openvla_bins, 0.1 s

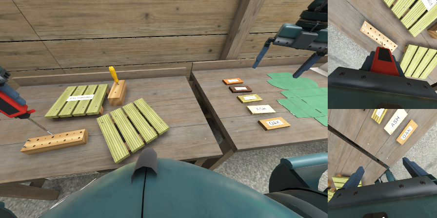R 392 -141 383, -1 67 74, 84 40 -36, 110. L -483 -15 341, 0 68 73, 82 -42 39, 42. Base. Camera 502, 0 -68 -73

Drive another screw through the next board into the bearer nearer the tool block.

128 128 128 128 128 128 255 143 121 133 128 128 128 74 128 128 128
